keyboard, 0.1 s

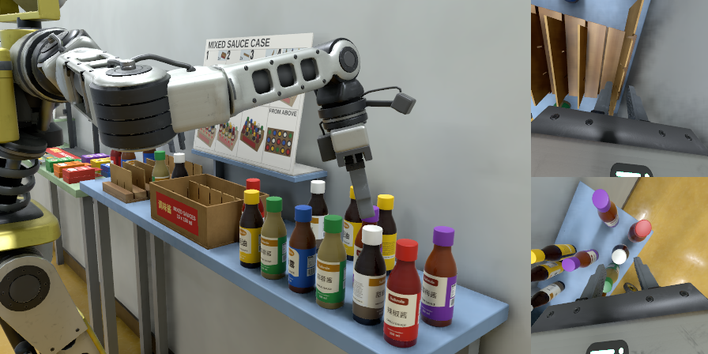R 147 203 696, 26 97 -3, -12 0 -99, 50. L -278 263 1530, 12 99 10, 78 -15 61, 26. Base. Camera 390, 0 23 97, 100 0 0

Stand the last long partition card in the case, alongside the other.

L> d1 f9 w1
